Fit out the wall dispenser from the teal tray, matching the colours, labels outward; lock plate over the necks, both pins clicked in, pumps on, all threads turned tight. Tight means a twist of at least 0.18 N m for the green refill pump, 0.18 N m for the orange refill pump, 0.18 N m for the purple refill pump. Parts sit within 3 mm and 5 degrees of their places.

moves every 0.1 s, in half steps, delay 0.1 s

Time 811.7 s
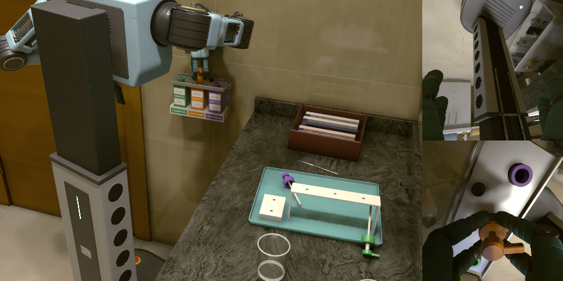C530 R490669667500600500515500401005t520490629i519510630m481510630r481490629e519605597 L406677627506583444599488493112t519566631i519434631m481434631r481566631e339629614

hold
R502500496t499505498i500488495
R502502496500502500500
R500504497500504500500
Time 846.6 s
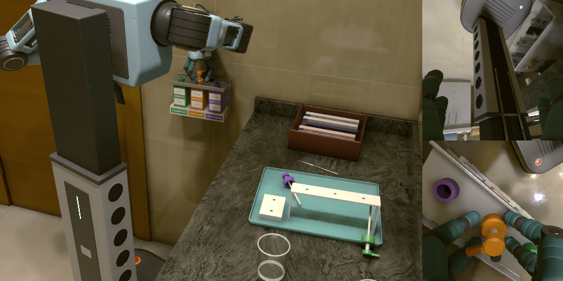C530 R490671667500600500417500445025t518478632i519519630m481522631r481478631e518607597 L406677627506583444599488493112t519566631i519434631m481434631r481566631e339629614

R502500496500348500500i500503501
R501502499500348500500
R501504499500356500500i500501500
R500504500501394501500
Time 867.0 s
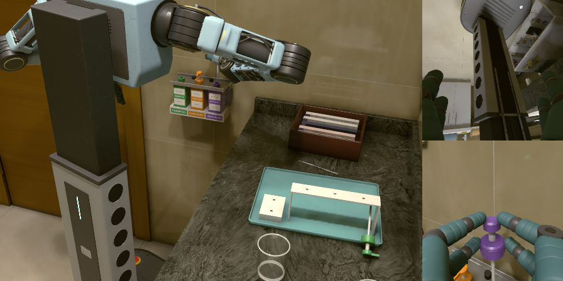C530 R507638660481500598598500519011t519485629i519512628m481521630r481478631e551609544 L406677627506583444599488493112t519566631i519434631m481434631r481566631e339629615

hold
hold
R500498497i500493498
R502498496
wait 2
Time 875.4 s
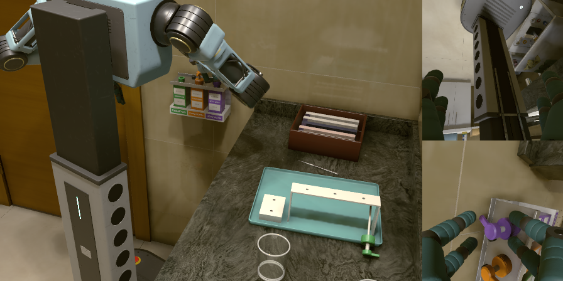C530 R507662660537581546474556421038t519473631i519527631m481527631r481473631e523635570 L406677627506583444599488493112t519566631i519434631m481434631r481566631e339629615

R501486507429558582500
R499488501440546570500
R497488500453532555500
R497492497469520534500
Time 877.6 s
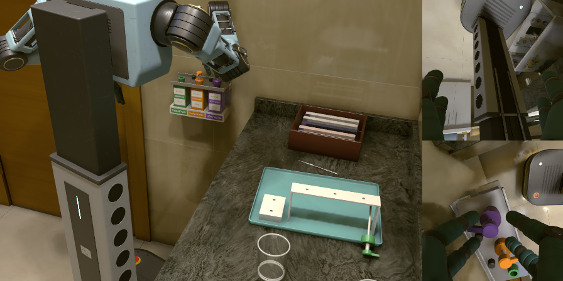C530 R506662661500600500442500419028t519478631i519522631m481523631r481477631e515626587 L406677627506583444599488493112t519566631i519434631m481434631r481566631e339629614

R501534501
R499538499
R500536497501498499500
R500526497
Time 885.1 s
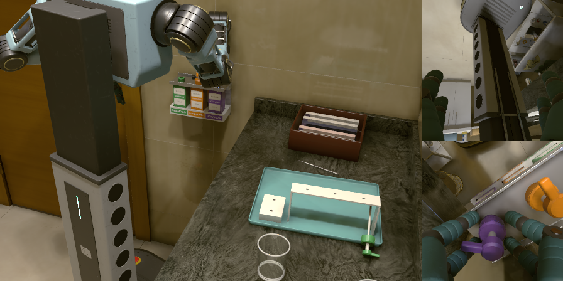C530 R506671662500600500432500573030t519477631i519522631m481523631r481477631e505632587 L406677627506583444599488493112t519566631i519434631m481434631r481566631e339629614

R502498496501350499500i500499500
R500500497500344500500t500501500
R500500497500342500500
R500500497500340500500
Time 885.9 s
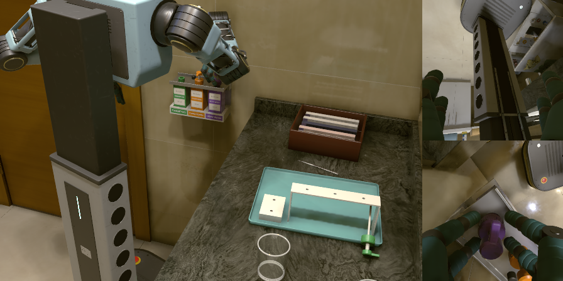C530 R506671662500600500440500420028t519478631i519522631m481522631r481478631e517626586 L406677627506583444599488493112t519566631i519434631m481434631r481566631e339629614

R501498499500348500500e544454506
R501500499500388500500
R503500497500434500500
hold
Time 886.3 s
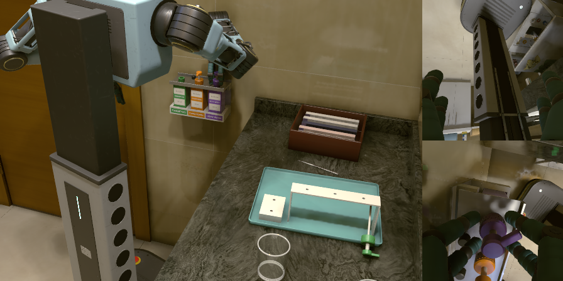C530 R506671662500600500499500400028t519478631i519522631m481522631r481478631e522620587 L406677627506583444599488493112t519566631i519434631m481434631r481566631e339629614

hold
hold
R500498497
Rt500506500i500495500m500494500r500506500
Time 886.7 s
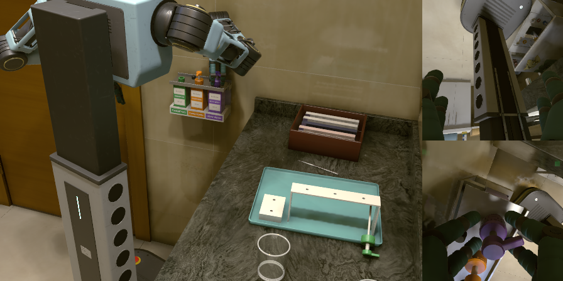C530 R506671662500600500506500400027t519478631i519522631m481522631r481478631e522620587 L406677627506583444599488493112t519566631i519434631m481434631r481566631e339629614

R500500497500502500500m500490500r500510500
R500502497500504500500t500506500i500495500m500495500r500505500
R500504497500508500500t500506500i500495500m500495500r500505500
R500502497500512500500t500504500i500495500m500497500r500503500
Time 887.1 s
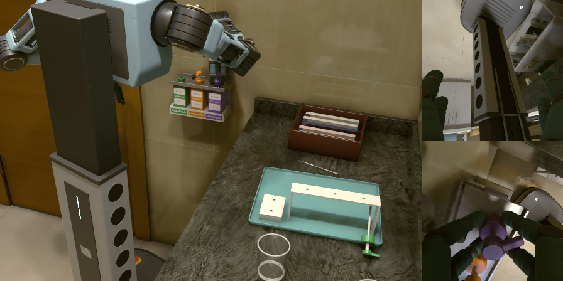C530 R506671662500600500504500400014t519486632i519516631m481515631r481486631e522620587 L406677627506583444599488493112t519566631i519434631m481434631r481566631e339629614

R500500497500518500500t500502499i500498499m500497499r500502499
R500500497500530500500t500505497i500493497m500493497r500507497
R500500497500566500500t500508496i500489495m500488495r500511495
R499498499500604500500i500488495m500488495r500512495
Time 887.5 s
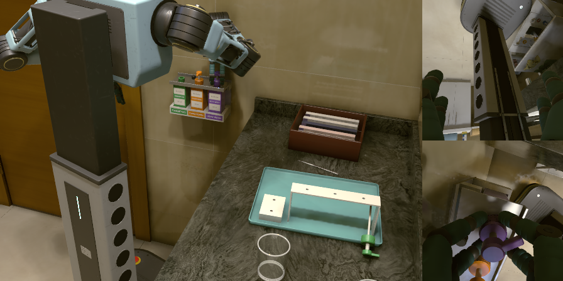C530 R506671662500600500489500401009t519488630i519513630m481512630r481489630e522621587 L406677627506583444599488493112t519566631i519434631m481434631r481566631e339629614

R499498499500636500500
R499498499500650500500t500507498i500489496m500489495
R500498497500656500500t500508497i500488495m500487494r500512495
R500498497500658500500t500509496i500486494m500485493r500514493
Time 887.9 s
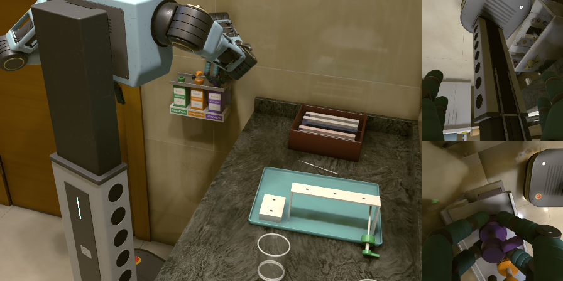C530 R506671662500600500419500442006t519490630i519512630m481511630r481490630e518624587 L406677627506583444599488493112t519566631i519434631m481434631r481566631e339629614

R500498497500660500500i500485493m500485493r500515493
R500498497500660500500
R500498497500660500500
R500498497500660500500
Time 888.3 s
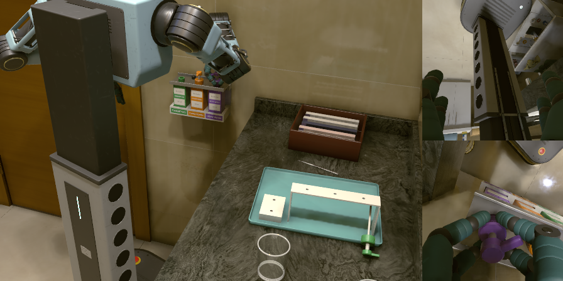C530 R506672662500600500403500523005t520490629i519511629m481510629r481490629e514627586 L406677627506583444599488493112t519566631i519434631m481434631r481566631e339629614

R500498497500660500500
R499498496501660501500
R499498496501660501500
R499496499501660501500
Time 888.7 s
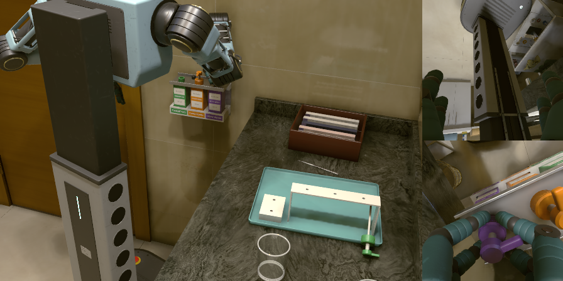C530 R506672662500600501453500588005t520490629i519511629m481510629r481490629e509630586 L406677627506583444599488493112t519566631i519434631m481434631r481566631e339629614

R499496499500660500500
R499496499500658500500
R497498497500658500500e466508504
R497498497501652501500e480504502
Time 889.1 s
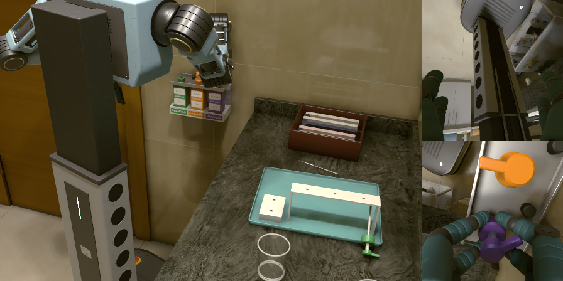C530 R506672662500600500524500597005t520490629i519511629m481510629r481490630e502632587 L406677627506583444599488493112t519566631i519434631m481434631r481566631e339629614

R500498497501612501500
R500496497501566501500
hold
Rt499506497i500489495m500489494r500512494
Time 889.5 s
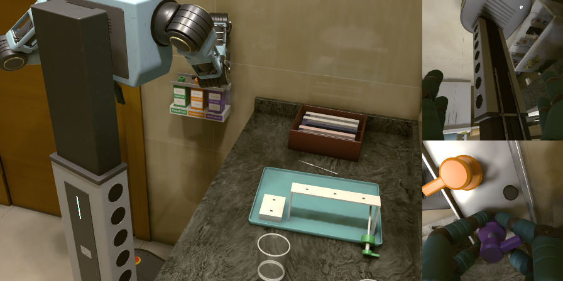C530 R506672662500600500567500574005t520490629i519511629m481510629r481490629e501633587 L406677627506583444599488493112t519566631i519434631m481434631r481566631e339629614

R499496499501504499500t499504498i500492496m500491496r500509496
hold
Rt499505498i500492497m500491496
Rt499507498i500490496m500489495r500511495
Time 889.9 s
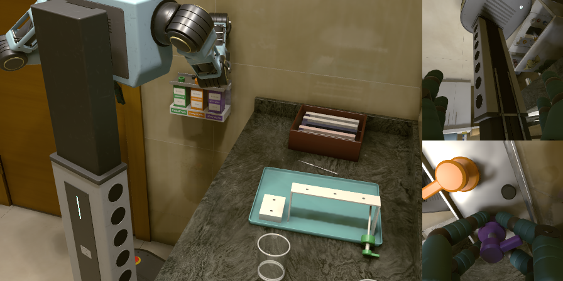C530 R506672662500600500568500574006t519490630i519511629m481510629r481489630e501633587 L406677627506583444599488493112t519566631i519434631m481434631r481566631e339629614

Rt500505498i500492497m500491496r500509496
R499494499501498501500t500502499i500497499m500497499r500503499
R499490499501496501500t500499500i500501500m500501500r500499500
R497490497501492501500t500496500i500503500m500503500r500497500
R499490496501488501500t500495500i500505500m500505500r500495500
R499492496500482500500t499491500i500508500m500509500r500492500
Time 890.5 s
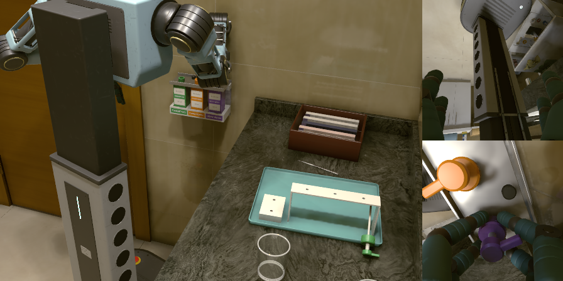C530 R506671662500600500565500576013t519486630i519515630m481514630r481486630e501633587 L406677627506583444599488493112t519566631i519434631m481434631r481566631e339629614

R499496496500470500500t499492501i500509501m500510501r500491501
R499498496500434500500t499495501i500508501m500509501
R500500497500396500500i500503501m500504501r500497501
R503500497501366499500i500499500m500500501
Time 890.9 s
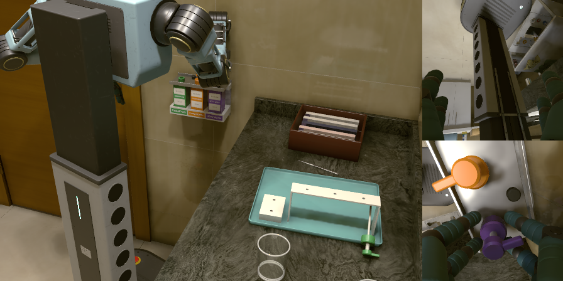C530 R506671662500600500541500591029t518479631i519524631m481523631r481478631e503632587 L406677627507583444599487493112t519566631i519434631m481434631r481566631e339629614

R503500497501352499500i500498500m500498500
R502500496500346500500
R500498497500344500500
R500498497500342500500
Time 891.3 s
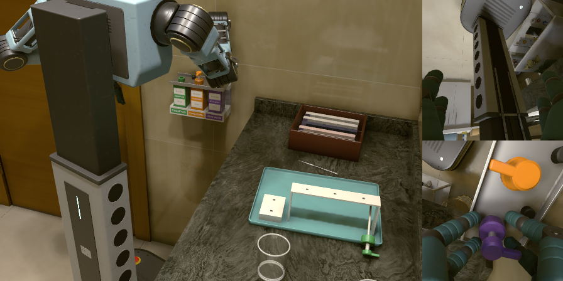C530 R506671662500600501464500593027t518479631i519522631m481522631r481478631e509630586 L406677627506583444599488493112t519566631i519434631m481434631r481566631e339629614

R502498496500342500500
R502500496500342500500
R500498497500342500500
R500500497500344500500
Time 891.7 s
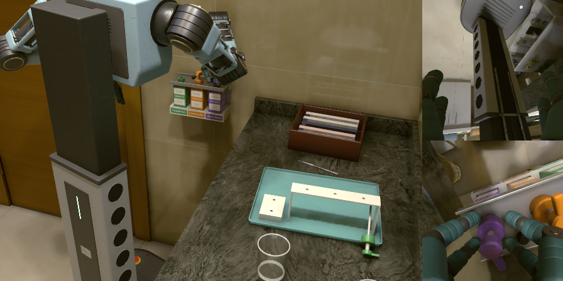C530 R506671662500600501406500535027t518479631i519522631m481522631r481478631e515627586 L406677627506583444599488493112t519566631i519434631m481434631r481566631e339629614

R500498497500344500500
R502498496500344500500
R502498496500342500500
R502498496500342500500
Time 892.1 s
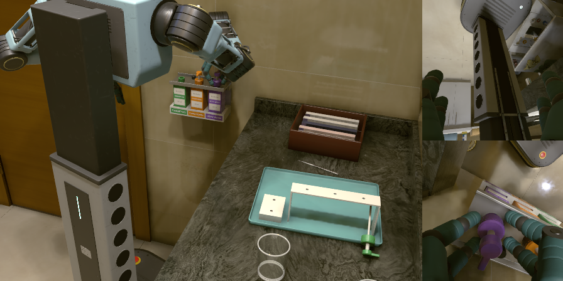C530 R506671662500600500411500454027t518479631i519522631m481522631r481478631e520623586 L406677627506583444599488493112t519566631i519434631m481434631r481566631e339629614

R500498497500342500500
R500500497500342500500
R501500499500350500500
R501500499500388500500
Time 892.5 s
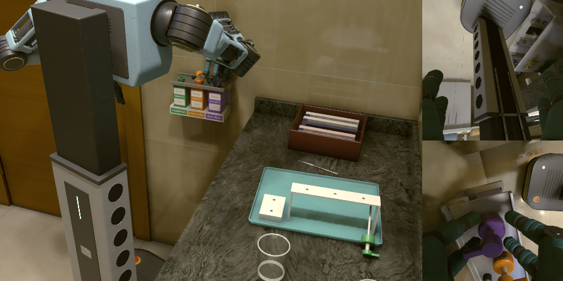C530 R506671662500600500474500403027t518479631i519522631m481522631r481478631e523619587 L406677627506583444599488493112t519566631i519434631m481434631r481566631e339629614

R501498499
hold
hold
hold
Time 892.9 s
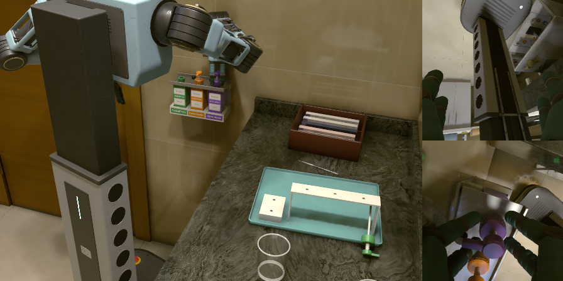C530 R506671662500600500502500400027t518479631i519522631m481522631r481478631e523618587 L406677627506583444599488493112t519566631i519434631m481434631r481566631e339629614

Rt500499501
Rt500505501i500494500m500495500r500505500
R500498497501502501500t500504500i500490500
R500498497501504501500t500506500i500495500m500495500r500505500
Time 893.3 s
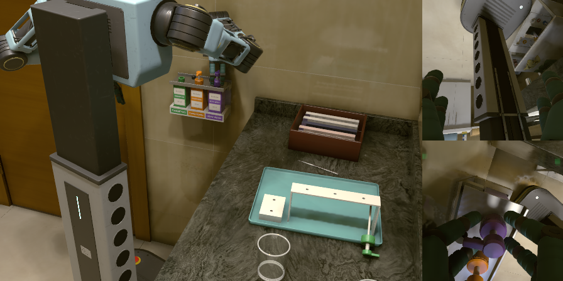C530 R506671662500600500502500400018t518482631i519516631m481518631r481482631e523618587 L406677627506583444599488493112t519566631i519434631m481434631r481566631e339629614

R500500497500508500500t500506500i500495500m500495500r500505500
R500500497500510500500i500501500m500495500r500505500
R500500497500518500500t500502499i500495499m500497499r500504499
R499498496500530500500t500504497i500490496m500493497r500508497
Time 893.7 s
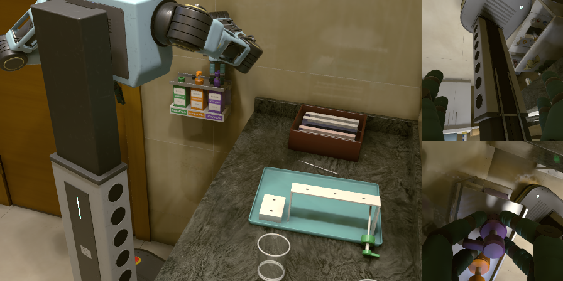C530 R506671662500600500495500400013t518486631i519515631m481514631r481487631e523618587 L406677627506583444599488493112t519566631i519434631m481434631r481566631e339629614

R499498496500566500500t500507496i500486494m500489495r500510495
R500498497500606500500r500510495
R499498499500638500500t500508497i500488495m500491496r500509496
R499496499500654500500i500487494m500488495r500511495
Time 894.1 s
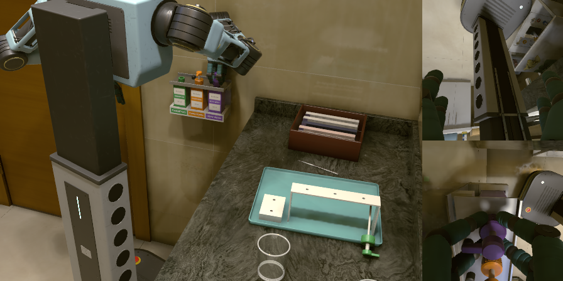C530 R506671662500600500445500417008t519488630i519512630m481511629r481489629e522620587 L406677627506583444599488493112t519566631i519434631m481434631r481566631e339629614

R499496499500660500500t500509496i500485493m500487494r500512494
R499496499500662500500i500484492m500486493r500513493
R500496497500662500500i500484493
R500496497500662500500m500487494r500513494
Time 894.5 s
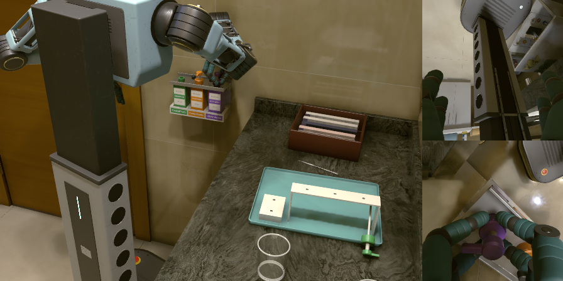C530 R506671662500600500403500476006t519489629i519511630m481510629r481490629e518624587 L406677627506583444599488493112t519566631i519434631m481434631r481566631e339629614

R499496496500662500500
R499496496500662500500
R500496497500664500500
R500496497500664500500
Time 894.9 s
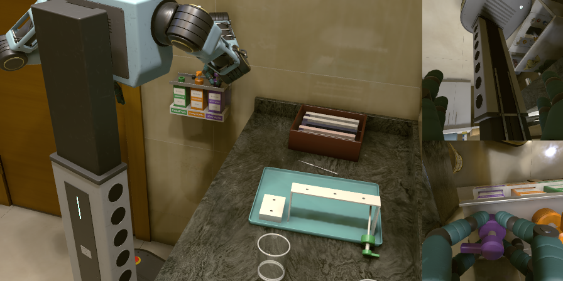C530 R506671662500600500426500567006t519489629i519510630m481509629r481489629e514627586 L406677627506583444599488493112t519566631i519434631m481434631r481566631e339629614

R500496497500664500500
R499496496500662500500
R499496496500662500500
R499496496501662501500
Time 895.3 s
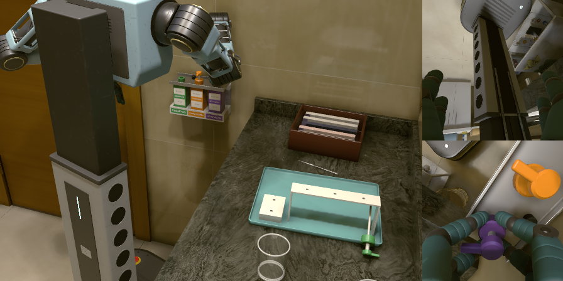C530 R506671662500600500492500600006t519489629i519510630m481509629r481489629e508630587 L406677627506583444599488493112t519566631i519434631m481434631r481566631e339629614

R497496497500662500500
R497496497500654500500
R497496497500616500500
hold
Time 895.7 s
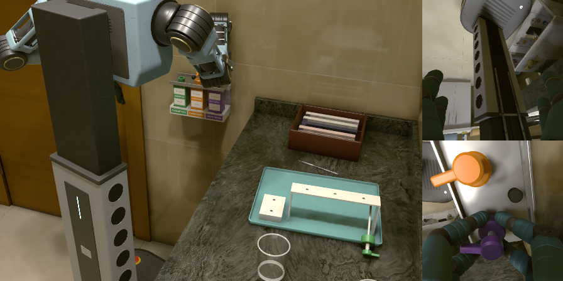C530 R506672662499600500570500571005t519489629i519510630m481509629r481490629e502632587 L406677627506583444599488493112t519566631i519434631m481434631r481566631e339629614

hold
hold
hold
hold
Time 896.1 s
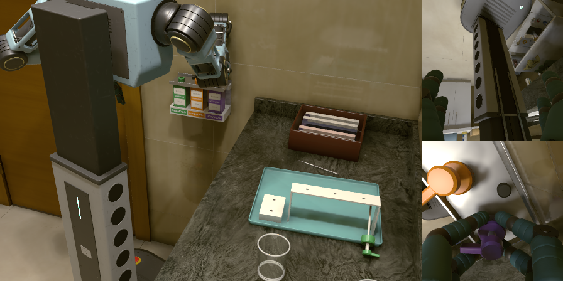C530 R506672662500600500576500565005t519489629i519510630m481509629r481490629e500633587 L406677627506583444599488493112t519566631i519434631m481434631r481566631e339629614

Ri500486493
R499494499500496500500t499503499i500492496m500494497r500508497
R497494497500492500500t499496501i500503500m500504501r500497500
R497494497500488500500t499490502i500510501m500511502r500490502
R497496497500480500500t499490502i500511501m500512502r500489502
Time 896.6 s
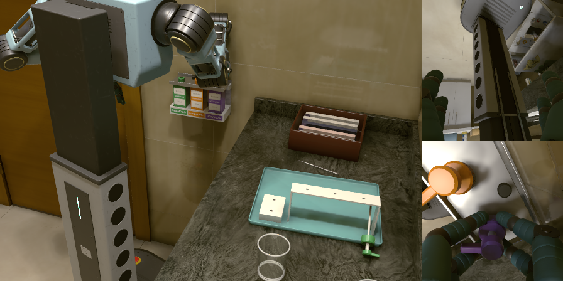C530 R506671662500600500573500568017t519483630i519516630m481515630r481484630e500633587 L406677627506583444599488493112t519566631i519434631m481434631r481566631e339629614

R500498497501468499500t500491502i500510501m500511502r500489502
R500500497500430500500t500497500i500505500m500508501r500495500
R502500496500390500500i500501500m500502500r500499500
R502500496500360500500m500499500
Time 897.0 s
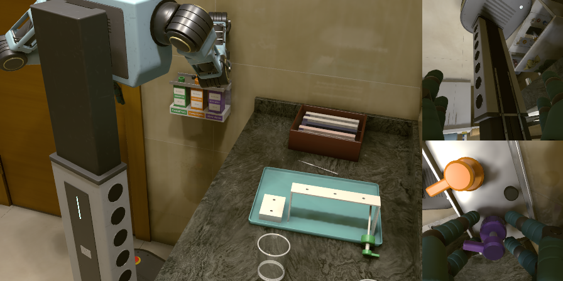C530 R506671662500600500543500590028t518478631i519522631m481524631r481478631e503632587 L406677627506583444599488493112t519566631i519434631m481434631r481566631e339629614

R502500496500344500500
R500498497501338501500
R500498497501336501500
R500498497500336500500
